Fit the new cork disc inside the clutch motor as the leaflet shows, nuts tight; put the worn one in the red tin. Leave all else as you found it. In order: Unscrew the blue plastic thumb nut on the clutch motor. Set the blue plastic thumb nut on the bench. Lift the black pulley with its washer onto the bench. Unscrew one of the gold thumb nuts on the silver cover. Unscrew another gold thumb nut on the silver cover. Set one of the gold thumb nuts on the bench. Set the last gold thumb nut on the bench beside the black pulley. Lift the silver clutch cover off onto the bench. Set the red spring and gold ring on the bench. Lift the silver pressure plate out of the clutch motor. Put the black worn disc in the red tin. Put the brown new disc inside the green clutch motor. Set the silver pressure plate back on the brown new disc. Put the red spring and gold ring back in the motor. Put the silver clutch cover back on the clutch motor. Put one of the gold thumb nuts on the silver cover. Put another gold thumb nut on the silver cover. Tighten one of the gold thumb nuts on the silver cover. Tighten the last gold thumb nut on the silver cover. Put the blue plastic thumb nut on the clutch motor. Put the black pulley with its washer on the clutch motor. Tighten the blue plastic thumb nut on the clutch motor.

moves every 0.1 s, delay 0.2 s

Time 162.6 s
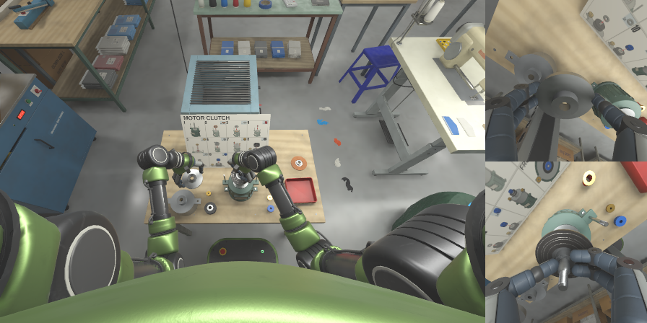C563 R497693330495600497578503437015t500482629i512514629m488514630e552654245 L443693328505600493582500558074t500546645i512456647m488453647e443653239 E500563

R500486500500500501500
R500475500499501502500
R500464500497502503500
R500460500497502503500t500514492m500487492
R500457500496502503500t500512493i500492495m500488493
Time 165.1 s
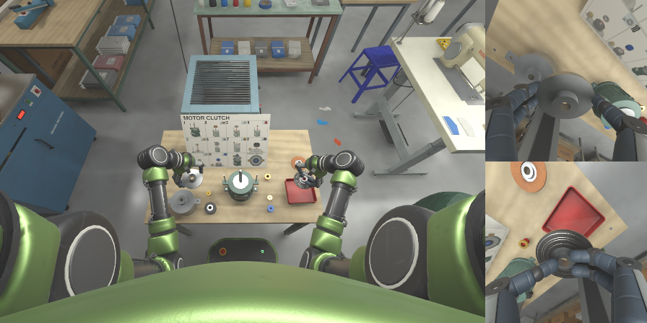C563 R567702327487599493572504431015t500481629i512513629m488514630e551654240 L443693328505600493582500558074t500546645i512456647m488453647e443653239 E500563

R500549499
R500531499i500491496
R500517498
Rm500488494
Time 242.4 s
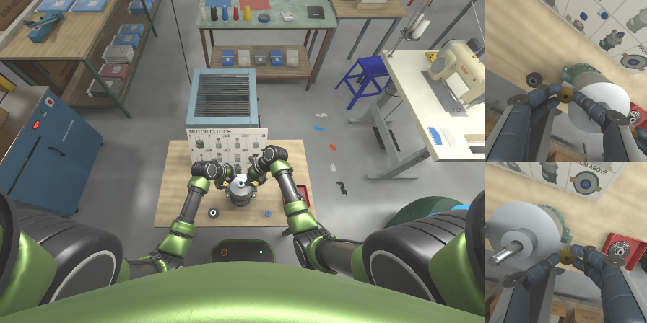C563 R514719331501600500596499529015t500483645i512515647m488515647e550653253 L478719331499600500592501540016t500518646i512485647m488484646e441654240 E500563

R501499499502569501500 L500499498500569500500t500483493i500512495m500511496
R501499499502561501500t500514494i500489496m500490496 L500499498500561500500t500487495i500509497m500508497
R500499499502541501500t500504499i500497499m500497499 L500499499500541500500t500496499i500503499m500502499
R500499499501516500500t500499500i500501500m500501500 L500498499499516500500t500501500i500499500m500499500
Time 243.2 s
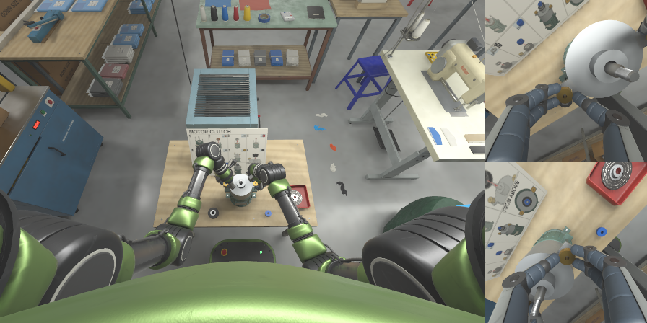C563 R514719331500600499569499427017t500482645i512516646m488516646e554653238 L478719331500600500576500436018t500518645i512484647m488483646e445653258 E500563

R499498499500429501500t500494500 L500498499500429499500t500503500
R500498499500428501500t500498500i500503500 L500499500501429499500
R500499499499429501500 L500499500501430500500
R500499499499432501500i500499500m500499500 L500500500501433500500t500499500i500502500m500501500
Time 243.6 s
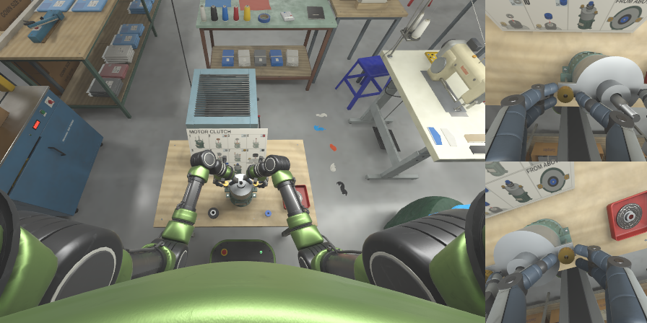C563 R514719331502600500600498490028t500476645i512521646m488522646e552654246 L478719331500600500600500502028t500523645i512478647m488478646e443654247 E500563

R500500499499448501500t500504500i500495500m500496500 L501500500502449499500t500496500i500505500m500505500
R500500499499470500500 L501500500502470499500i500505500
Rt500504500i500496500m500496500 L501500499t500496500i500505500m500505500
R500500499500499499500t500504500i500495500m500496500 L501500498500498500500t500496500i500505500m500505500
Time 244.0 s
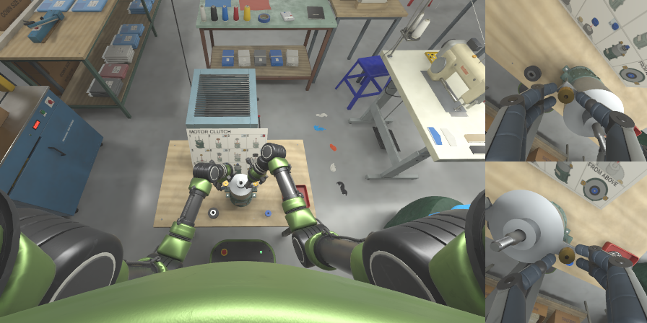C563 R514719330500600501578499562028t500476645i512521646m488521646e549652258 L478719331499600499571501570026t500522645i512479647m488479646e440653237 E500563

R500500499500515500500t500504500m500496500 L501500498500515500500t500496500i500505500m500499500
R500500500500535500500t500504500i500495500m500496500 L501500499500535500500t500496500i500505500
R500500500500554500500t500504500i500501500m500499500 L500500498500554500500t500496499i500504499m500504499
R500500499500565500500t500506498i500495498m500495498 L501500498500565500500t500489495i500510496m500511497
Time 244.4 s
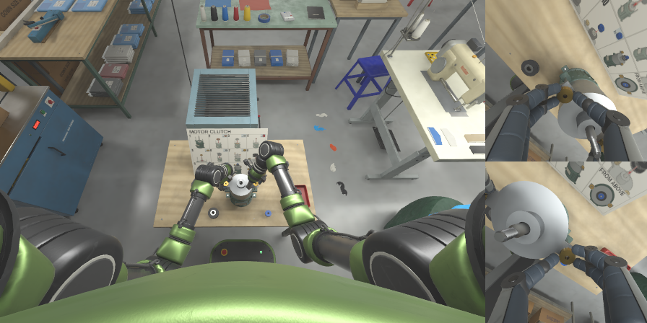C563 R514719330501600500574499567018t500481645i512516647m488517646e548652259 L478719331500600500566500575018t500518645i512484647m488483647e440653236 E500563

R500500499501570500500t500514494i500489496m500489496 L501499498500571500500t500482491i500514493m500516494
R500500500501572500500t500520490i500483493m500485494 L501499498500573499500t500481491i500515494
R500499500502571501500 L500499498500571499500t500481491i500515493m500514494
R501499499502569501500t500519491m500485494 L500499498500568499500m500513495
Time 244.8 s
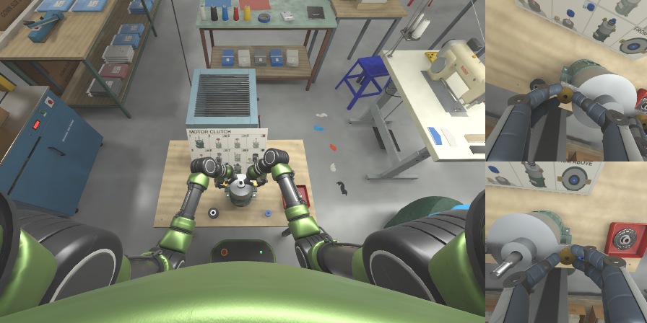C563 R514719331501600499600499507015t500483645i512515646m488515646e551653249 L478719331499600500598501518014t500517645i512486646m488485646e442654244 E500563

R501499499502560501500 L500498498500559500500
R500499499502540501500 L500498498499540500500
hold
Rt500515494i500488496m500488496 L500498499499507500500
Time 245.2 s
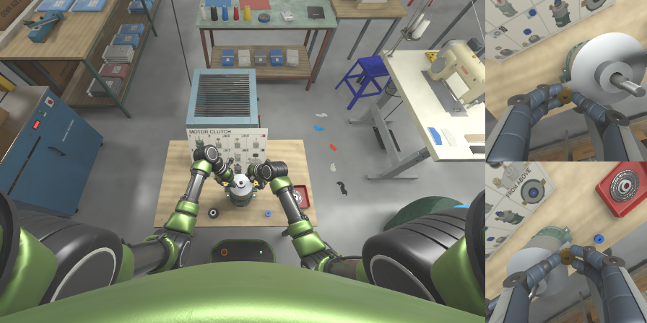C563 R514719331501600499576499434013t500484644i512514646m488514646e554653238 L478719330500600501583501444013t500516644i512486646m488485646e445653256 E500563

Rt500513495i500489496m500490496
hold
Rt500512496i500490497m500491497 Lt500484493i500514494m500513495
Rt500505498i500495499m500496499 L500498499500499500500t500493497i500506498m500506498
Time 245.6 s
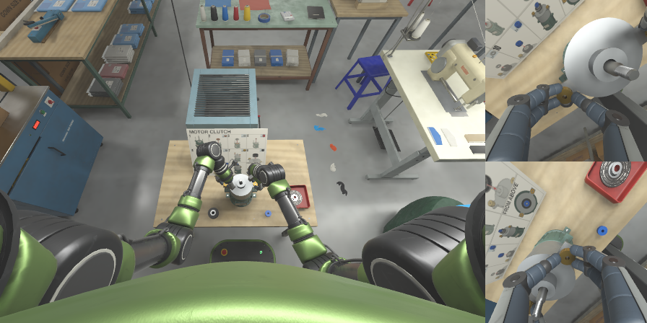C563 R514719331500600500563500422014t500484644i512514646m488515646e555653237 L478719330500600500571500430013t500516644i512486646m488485646e446652259 E500563

R500499499500498500500t500500499i500501500m500501500 L500498499500498500500t500501500i500499500m500499500
R500499499500484500500t500498500i500502500m500502500 L500498499500484500500t500502500i500498500m500498500
R500499499500464499500t500498500i500503500m500503500 L500498499500464500500t500503500i500497500m500498500
R500499499500446499500t500497500i500504500m500504500 L500498500500445500500t500503500i500497500m500497500
R499498499500435500500t500495500i500506500m500506500 L500498500501435499500t500505500i500493500m500495500
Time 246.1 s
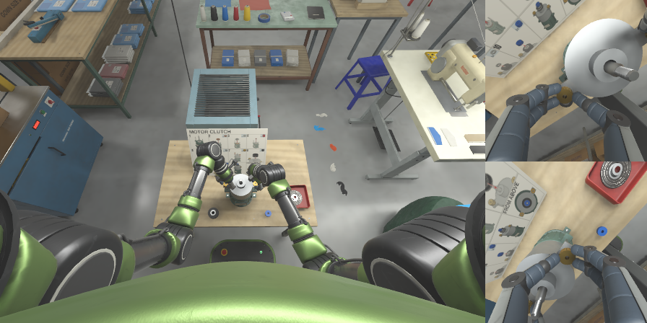C563 R514719331500600500566500425017t500482644i512516647m488516646e555653237 L478719330500600500574500433017t500518644i512484647m488483646e446652259 E500563

R499498499500430501500t500494501 L500498500501430499500t500505501
R499498499499428501500 L500499499501428499500t500503501i500496500
R500499499499428501500t500499501 L500499500500429499500
R500499499499431500500 L500499500501431499500
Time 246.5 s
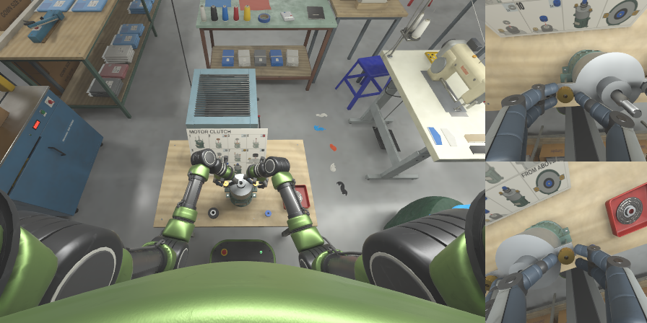C563 R514719331502600500598499482027t500477645i512521647m488521646e552654244 L478719331499600500600501494027t500523645i512478647m488479646e443654248 E500563

R500500499499441501500t500505500i500495500m500496500 L501499500501441499500t500495500i500505500m500504500
R500500499499461500500t500506500 L501500500502462499500
Rt500506500i500495500m500496500 Lt500495500i500505500m500504500
Rt500506500i500494500m500496500 L501501498t500495500i500505500m500505500
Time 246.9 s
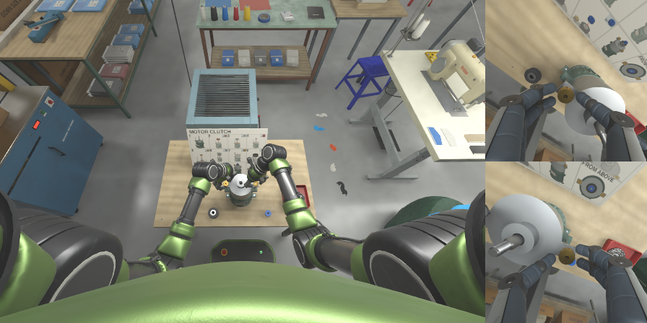C563 R514719331501600501582499557028t500476646i512522647m488522646e549652257 L478719331500600499575501566028t500523645i512478647m488478646e440653237 E500563

R500500499500507500500t500506500i500495500m500496500 L501500498500507500500t500495500i500505500
R500500499500527500500t500501500i500494500m500496501 L501500498500527501500t500495500i500505500m500505500
R501500500500547500500i500499499m500499500 L500500498500547501500t500496498i500503499m500503499
R501500500500562500500t500510496i500493497m500494498 L501500498500562500500t500488494i500509496m500508496
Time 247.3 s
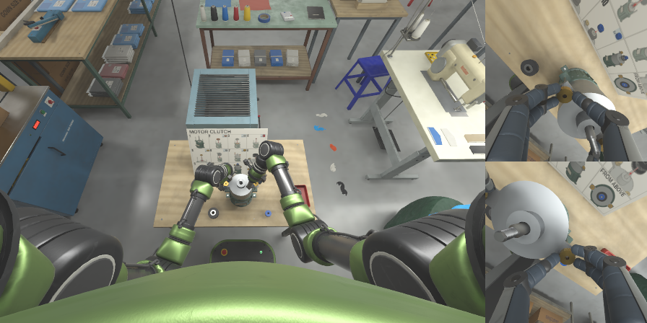C563 R514719331500600500572500569017t500483646i512516647m488517646e548652260 L478719331501600501565499576017t500517646i512484647m488483647e440653236 E500563

R500500500501569500500t500519492i500488495m500489495 L501500498500569500500t500480490i500514493m500513494
R500500499501572500500t500524489i500484494m500486494 L501500498500572499500t500479490i500514494m500514495
R500499500501572500500t500523489i500485494 L500499498500572499500i500514494m500513495
R501499500502570501500 L500499498499569499500
